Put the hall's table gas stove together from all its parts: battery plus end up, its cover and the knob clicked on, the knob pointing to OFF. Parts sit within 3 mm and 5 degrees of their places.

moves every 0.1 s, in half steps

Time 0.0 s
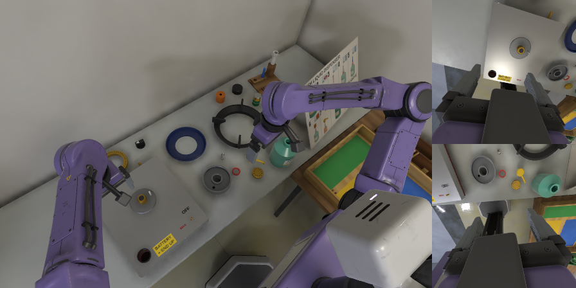C558 R539666346500600500572500569094e622620356 L437674311500600500572500569094e466602234

hold
B502500504
B507500515
B513500530
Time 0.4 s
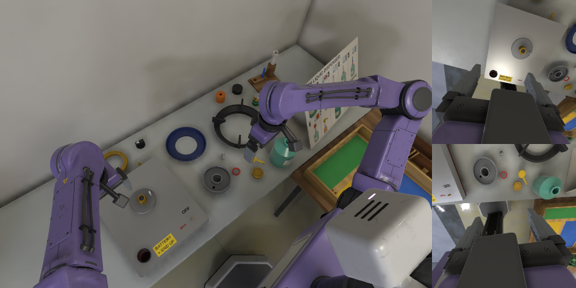C558 R536666347499600500570501571094e620620358 L435673308500600500570500571094e465602233

L494502500 B519501545
R490502501 B525501557
B529502566
L496502498 B531502571
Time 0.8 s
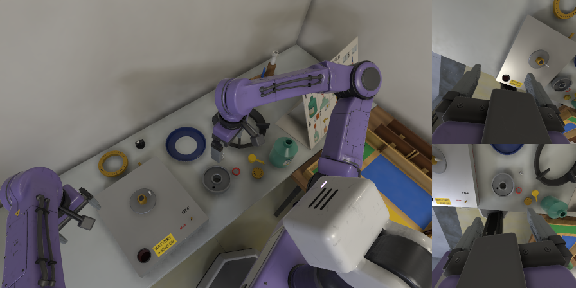C558 R509666348500600499557501582094e593620372 L417674292500600500557500582094e461602224

B532502574
L500500497 B532502572
B530502569
B527502561
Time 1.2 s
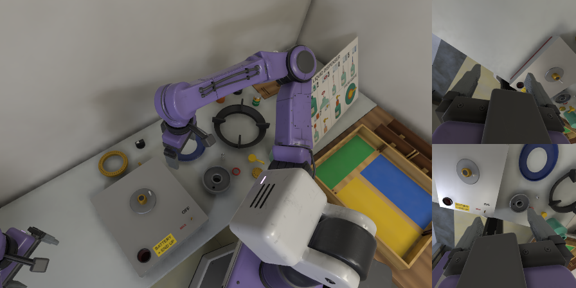C558 R478666342500600499538500592094e555620384 L399674268500600500538500592094e457602210

B522501551
R504498499 B517501537
B511501523
R507498502 L505496503
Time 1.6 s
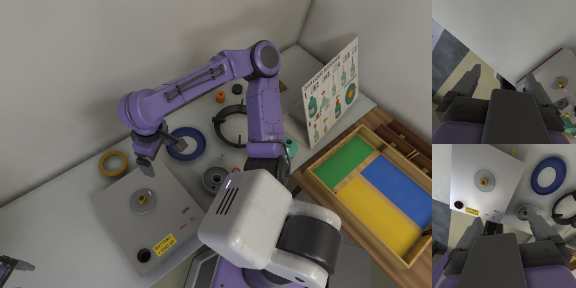C558 R464666337500600500529500596094e532620387 L393674255500600500529500596094e456602203

L504498505 B500500495
B499500482
B500500469
R501500504 L500500503 B500500458
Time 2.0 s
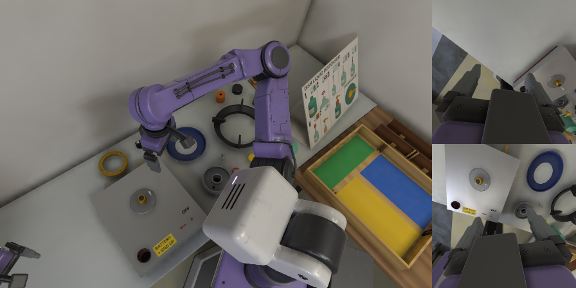C558 R470666341500600500535500594094e538620387 L394674265500600500535500594094e454602207

L498500504 B500500449
R503500503 B500500440
L503498503 B500500433
B500500427
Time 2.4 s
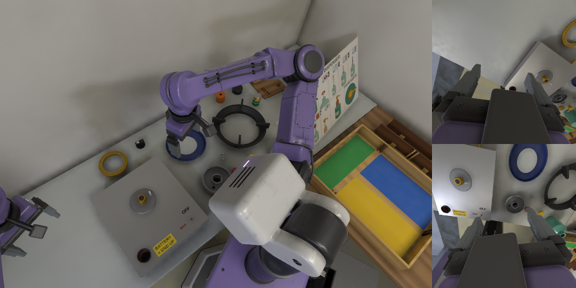C558 R486666353500600500552500586094e560620385 L397674292500600500551500586094e446602222

R503500500 B500500423
B500500421
B500500421
B500500422
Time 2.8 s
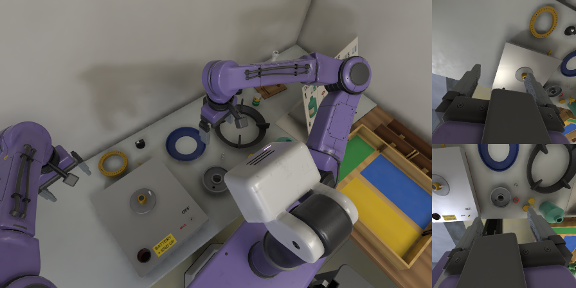C558 R509666362500600500570500571094e589621376 L408674324500600500570500572094e440602245

B500500426
B500500431
B500500438
B500500447
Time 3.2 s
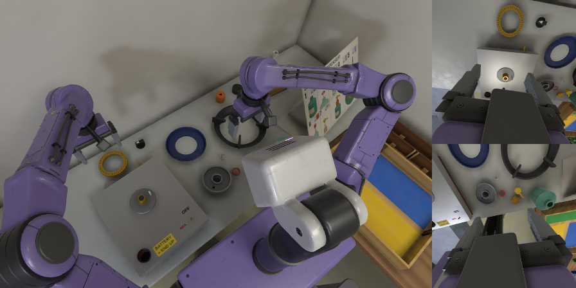C558 R530666366500600500583501556094e612621363 L423674348500600500583500556094e438602265

B500500457
R497500500 B500500468
L497500497 B500500479
B500500491
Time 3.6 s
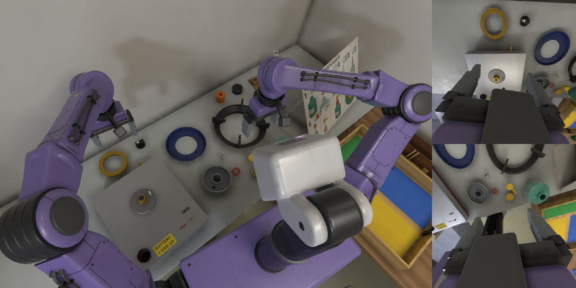C558 R539666366500600500587501549094e622621355 L431674357500600500587500549094e440602275

R496498498
L497500497
hold
R500500500
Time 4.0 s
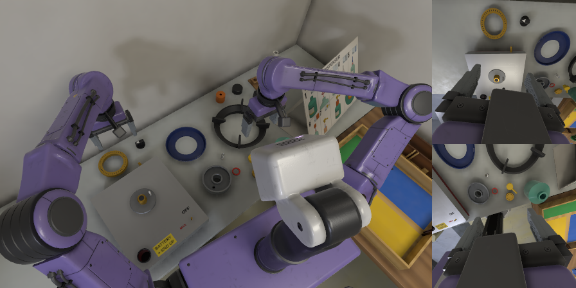C558 R539666366500600500587500549094e622620355 L431674357500600500587500549094e439602275

hold
hold
hold
L512522511503500495500
L527546524506502489500
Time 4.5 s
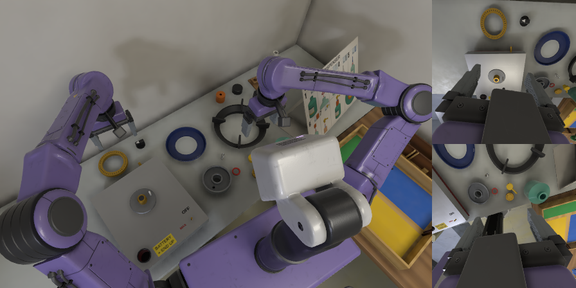C558 R539666366500600500587500549094e621620355 L431674357501600500587499549094e439602276

L544578541510504481500
L555600553513504475460
L561614561516504473460
L564618561518504471460
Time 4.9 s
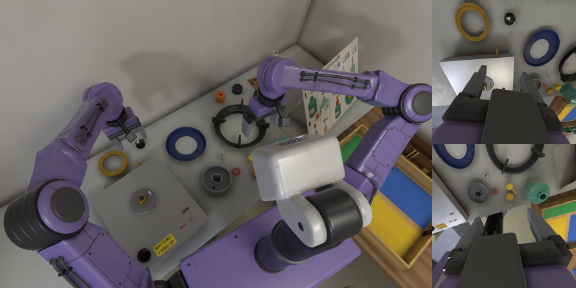C558 R539666366500600500587500549094e622620355 L440690365513599506587486547055e436609282

L563620559518504471463e467578550
L561622558516504470500
L557624553516504473500
L552624550514504474500
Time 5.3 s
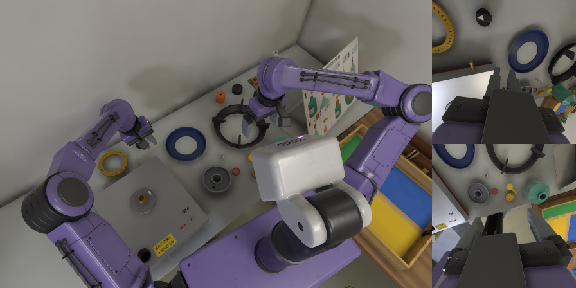C558 R539666366500600500587500549094e622620355 L450710375530595514584467542018e431622291

L540610540513502481500
L529592527509502486500
L515558514
hold
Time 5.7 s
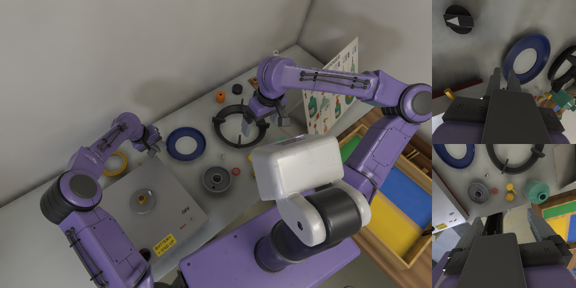C558 R539666366500600500587500549094e622620355 L456727380538591518582458539018e430635297

hold
hold
hold
L500500500
L504504502
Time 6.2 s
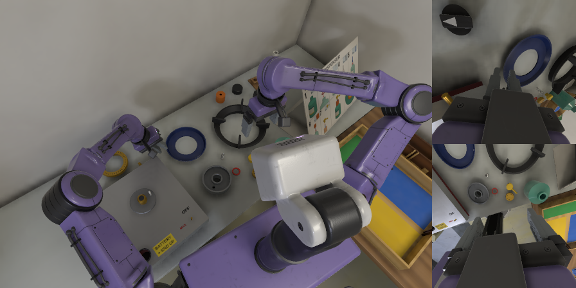C558 R539666366500600500587500549094e622620355 L456727381539590519582457539018e430636298

L510514505
L517526507
L519538510
L519540510
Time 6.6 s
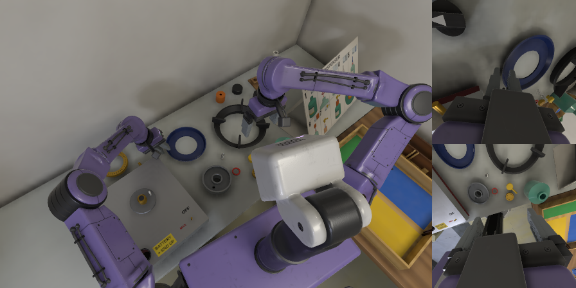C558 R539666366500600500587500549094e622620355 L459732382539590519582457539018e431638299

L515536508
L512526505
hold
L503506500500500500482
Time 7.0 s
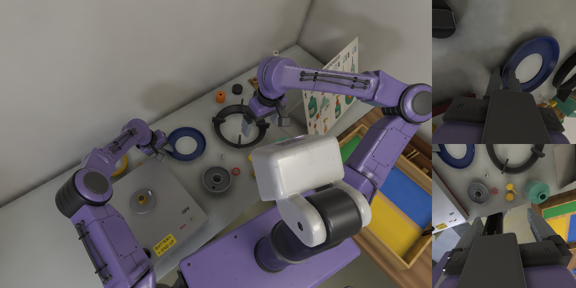C558 R539666366500600500587500549094e622620355 L461736383539590519582457539018e433641302

hold
hold
hold
L500488500
L500466500
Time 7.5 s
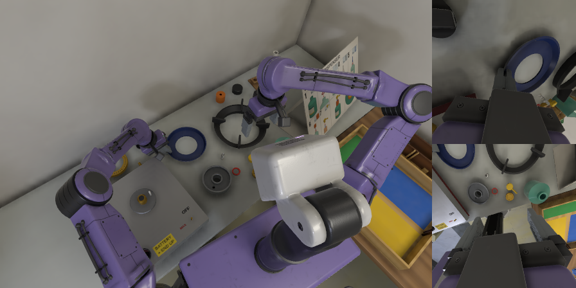C558 R539666366500600500587500549094e622620355 L461736383539590518582457539004e433641302

L496434495500502500500
L492404488500508500500e482452468
L483386472500516500500e476444457
L473382457500528497500
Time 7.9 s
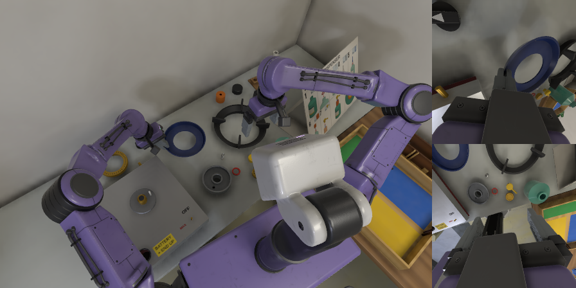C558 R539666366500600500587500549094e622620355 L459720380539591516584458534004e431634297

L462390438500538497500
L451402423499548498500
L444418408500558500500
L437434398500564500500
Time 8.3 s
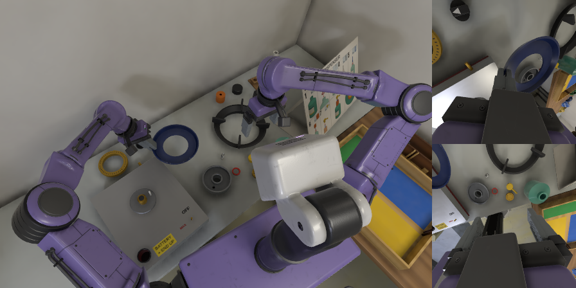C558 R539666366500600500587500549094e622620355 L451704367542590505590457509004e424626287

L431452390499570498500
L426468384499572498500
L423486384497574500500
L423504384497574500500e461518441
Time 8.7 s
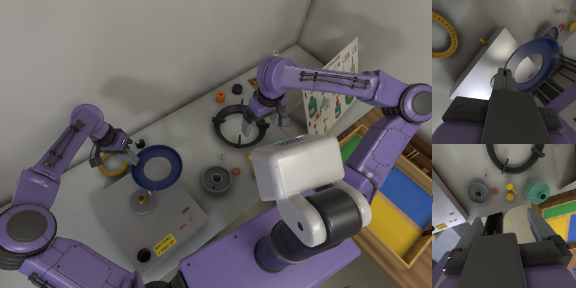C558 R539666366500600500587500549094e622620355 L438699348541590487586457472004e418625276

L432522398497564500500e467522450
L447538421499548498500
L467538450499530498500
L485526473499516498500
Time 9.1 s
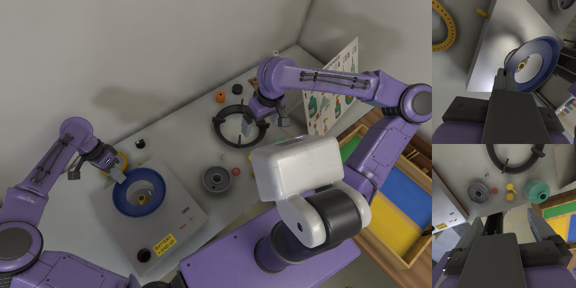C558 R539666366500600500587500549094e622620355 L430704336536590476575457450004e413629269

L495512491
hold
hold
hold
L502514499500500500500
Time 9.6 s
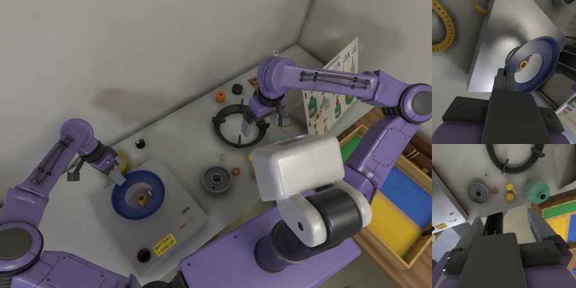C558 R539666366500600500587500549094e622620355 L430705335536590476574457449004e413629269

L502530499
L502548499
L502556499
L502552499
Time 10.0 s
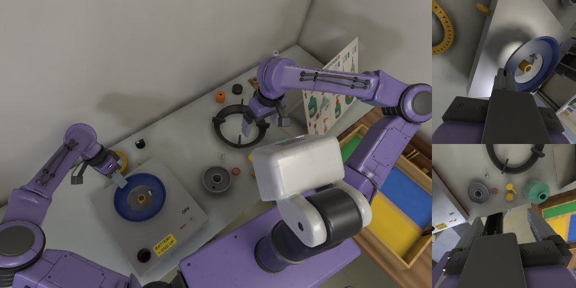C558 R539666366500600500587500549094e622620355 L430712335536590476575457449004e412632270

L500542500
L500530500
L500524500
L500516500
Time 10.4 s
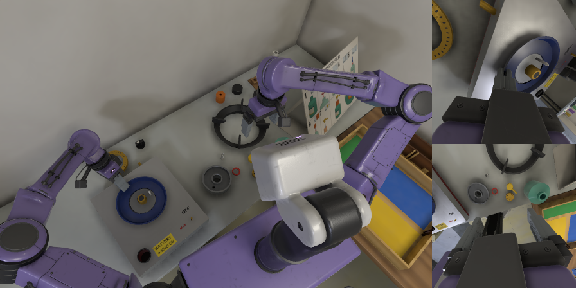C558 R539666366500600500587500549094e622620355 L430718335536590476574457449004e412634272

L500508500
hold
hold
hold
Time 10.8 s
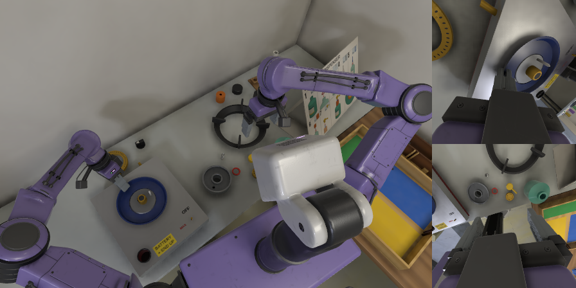C558 R539666366500600500587500549094e622620355 L430719335536590476574457449004e412635272

L500504500500500500512
hold
hold
L502504499
R493510498500502500500 L498494501
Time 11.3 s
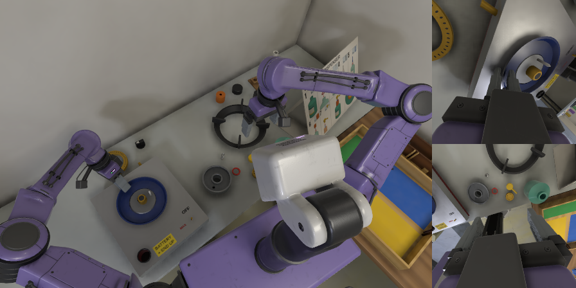C558 R539666366500600500587500549094e622620355 L430719335535590476575457449016e412635272

R482526492500504500500 L491474505
R467552484500508500500 L474446512504498505500e501484489
R452576473500512500500 L454420517509496513500
R443596468500516500500 L432414520515492524500
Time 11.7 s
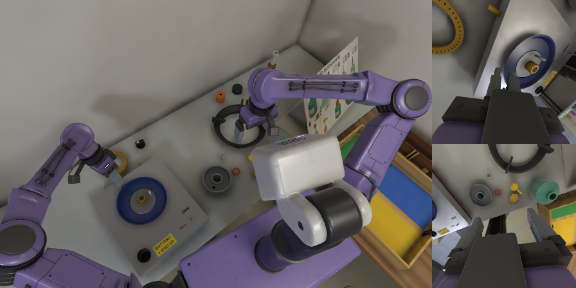C558 R533675363500600500590500544094e618619357 L425710337532592479577462449016e412632270

R437604465500516500500e432496535 L415420521519490531500
R436608466500516500461e425502539 L403436526522488537518
R436610466500516503500e419506539 L397450529521488540500
R437612467500516503500e412508537 L403468526520490538500
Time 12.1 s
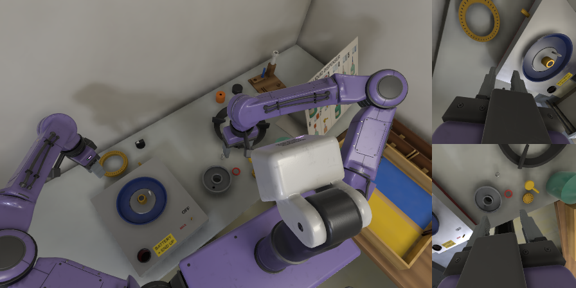C558 R522693358501600500594499535055e605619363 L409699342513599493586485451034e413626265

R438614466500516503500e407512533 L419486520518490532500
R441614466500516503500e403520532 L444500515513494524500
R444614469500514503500e399528527 L470504508
R454606474500512503500e412532524
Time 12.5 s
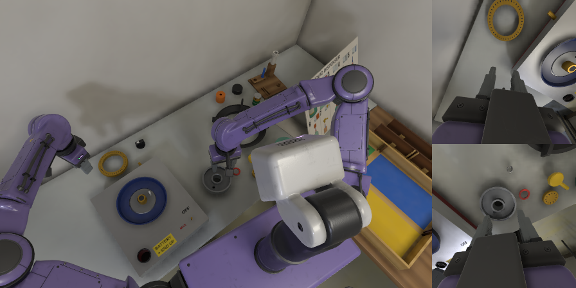C558 R512712353501600500596499527055e589621369 L400698344500600500589499454034e413625263

R467592481500508503500e431534518
R479566489e455526513
R490536495501502502500e477516507
hold
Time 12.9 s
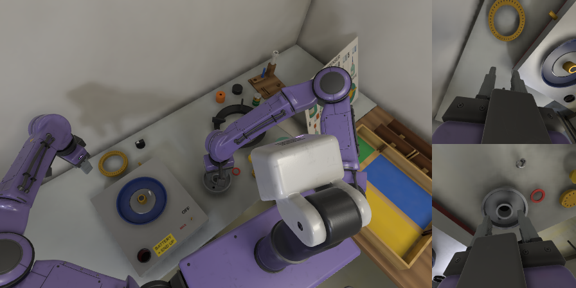C558 R509723351500600500597500524055e579626371 L400699344500600500589500454034e413625263

hold
R500500500
hold
R500502500
R503512500
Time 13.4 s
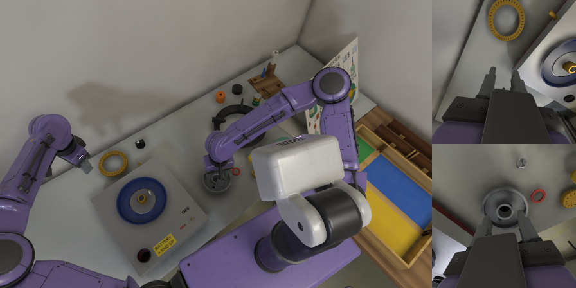C558 R509723351500600500597500524055e579626371 L400699344500600500589500454034e413625263

R504524499
R504538499
R503544500
R501542502
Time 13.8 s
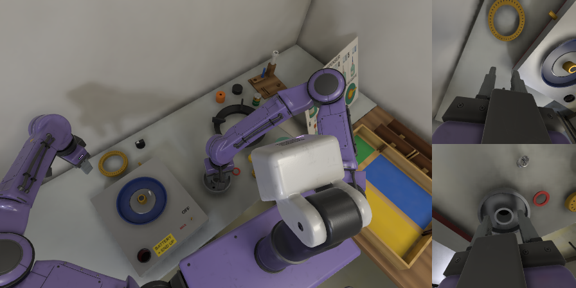C558 R510730351500600500597500524055e577628372 L400699344500600500589500454034e413625263

R500534500
R500522500e494516505
R500510500500500500460
R500504500500500500460
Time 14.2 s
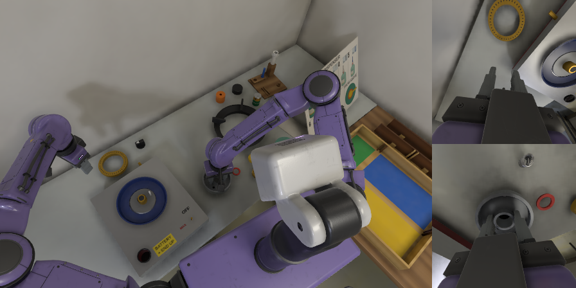C558 R510733351500600500597500524041e575631373 L400699344500600500589500453034e413626263

R500502500500500500460
hold
R500498500
R499478498500498500500
R495450497500494500500
R481416490500478500500e514468488
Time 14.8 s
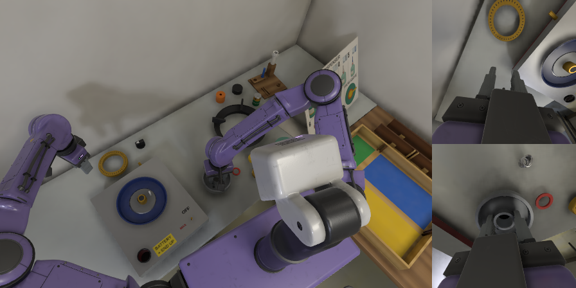C558 R509730351500600500597500525041e576629372 L400699345500600500589500454034e413626263

R466394485500458500500e507466486
R449390478500438500500e489476488
R437400473500424500500e471484488 L499500498
R430418471500416500500e455496491
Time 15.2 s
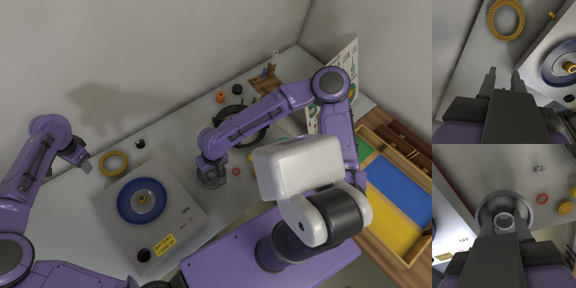C558 R502713348500600500585500553041e575624370 L400698344500600500589500454034e413625264

R426434469500412500500e447506494
R426448469500412500500e439514495
R427456468500412500500e437520494
R427464468500412500500e435524493
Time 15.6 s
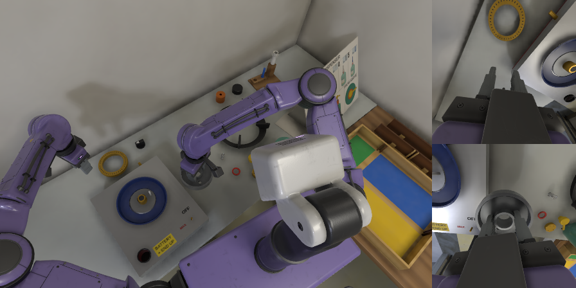C558 R489703343500600500547500588041e566626369 L399698344500600500589500454034e413625263

R427468468500412500500e434526488
R427474468500412500500e433530487
R427478468500412500500e433532484
R426482469498412501500e433534481
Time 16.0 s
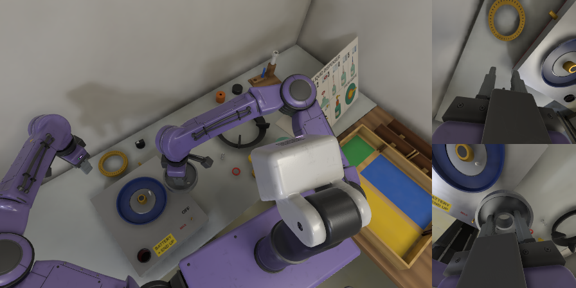C558 R477698337501600500497500600041e554631367 L399698344500600500589500454034e413625263

R428486470498412501500e432536477
R428490470500412500500e435540474
R428494470501412502500e431544470
R427498468501412502500e432546464
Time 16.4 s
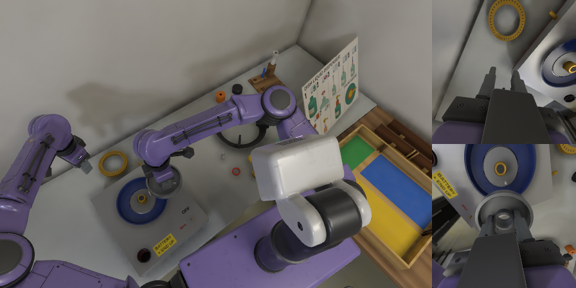C558 R464696332501600500448501585041e542637363 L399698344500600500589500454034e413625263

R426502469500412503500e433546460
R427508468500412500500e435548453
R430516471500414500500
R441526475501428502500
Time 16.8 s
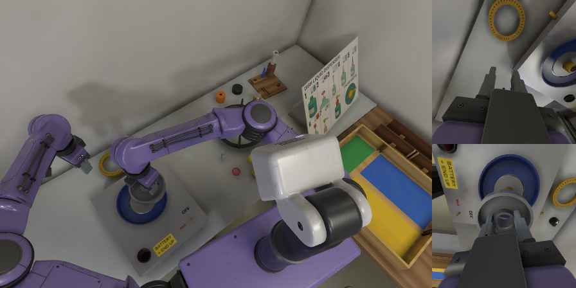C558 R452697327501600500412501548041e531645355 L399698344500600500589500454034e413625263

R454532481500444503500
R474526488500466503500
hold
R497504500
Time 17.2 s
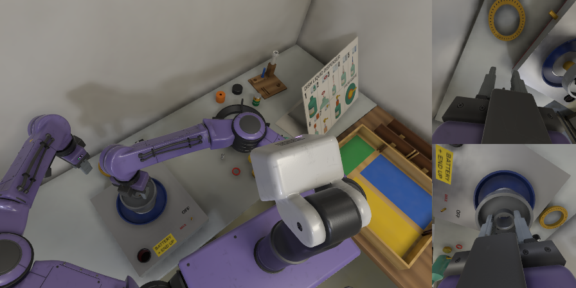C558 R446702325500600500403500524041e526650351 L399699344500600500589500454034e413625263

hold
hold
R500514497500502500500
R500528497e497520500
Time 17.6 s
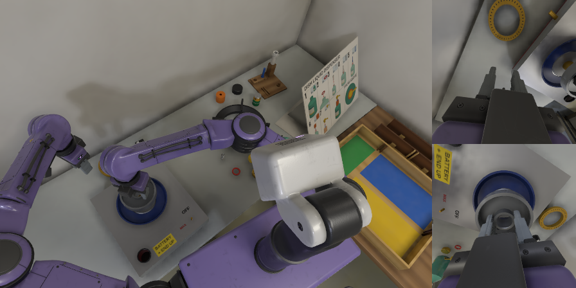C558 R446703324500600500403500524041e526651351 L399698344500600500589500454034e413625263

R500544497e498530501
R502550499
R502546499
R502536499
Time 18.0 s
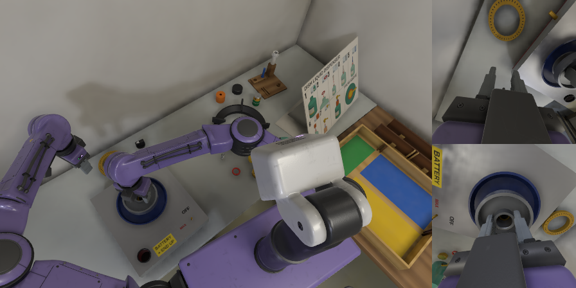C558 R446711324500600500403500525041e526656351 L399699344500600500589500454034e413625263

R500526500
R500522500
R500514500
hold
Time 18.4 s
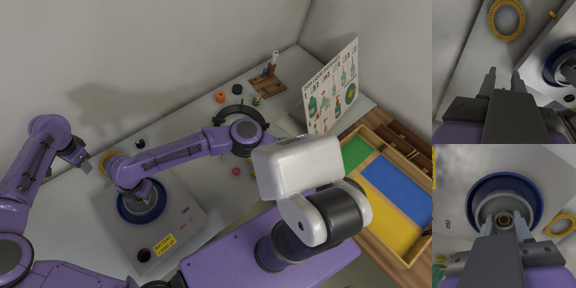C558 R446714324500600500403500525041e526657351 L399698344500600500589500454034e413625263

hold
R501504502500500500510
R500504500500500500509
hold
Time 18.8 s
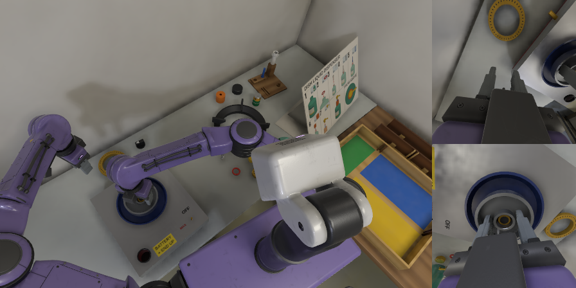C558 R446715324500600500403500525050e526657351 L399699344500600500589500454034e413625263

hold
R503496500
R503474500
R505448506e500476503
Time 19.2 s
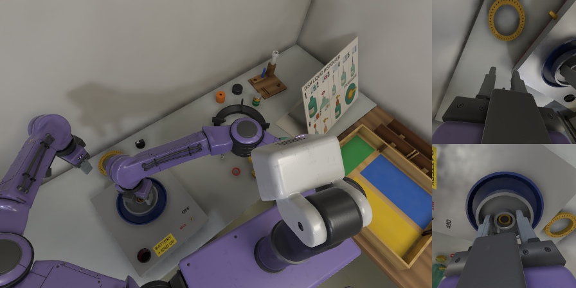C558 R446713324500600500403500525050e526657351 L399698344500600500589500454034e413625263

R518432527e518468521
R539432554500498500500e541466544
R561448585e562478565
R575466604500496500521e581488575
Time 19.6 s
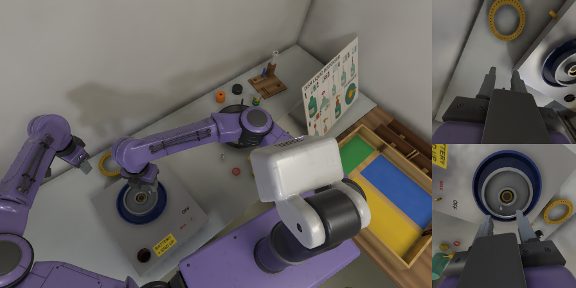C558 R452702334500600500403500524050e531652357 L399698344500600500589500454034e413625263

R583484616500494500500e586500574
R586496619e592508569
R587504618500494497500e595514560
R588510619500494497500e593518552
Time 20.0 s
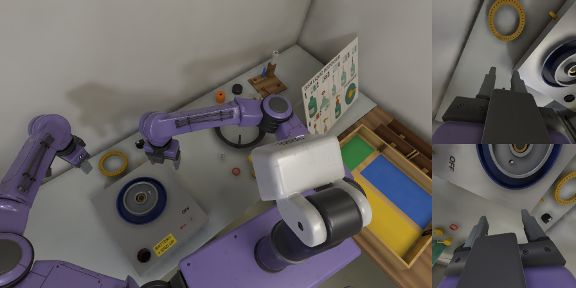C558 R467701353499600500402499521071e547652369 L399699344500600500589500453034e413625263

R588514619e598520545
R587516621502494499500e597522538
R586520619e590524530
R587522618502494499500e586522523
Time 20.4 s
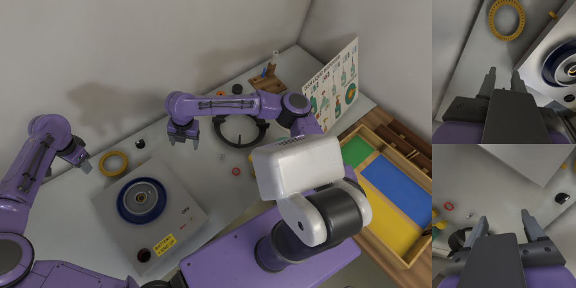C558 R481704373500600500402500517071e563656376 L400698344500600500589500454034e413625263

R586524616e581524517
R584524618499494498500e579524511
R583526616e572526506
R584528615500494500500e566526503
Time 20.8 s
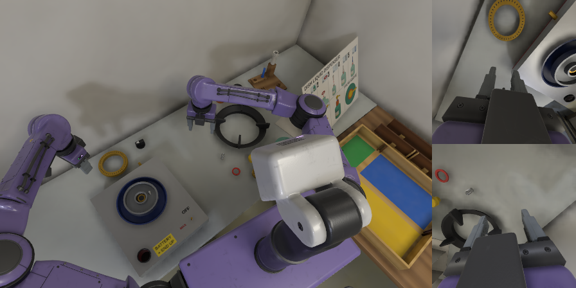C558 R496708393500600500401500514071e577660378 L399698344500600500589500454034e413625263

R584532615e557526501
R582532612502494499500e548526498
R570536595
R555534575
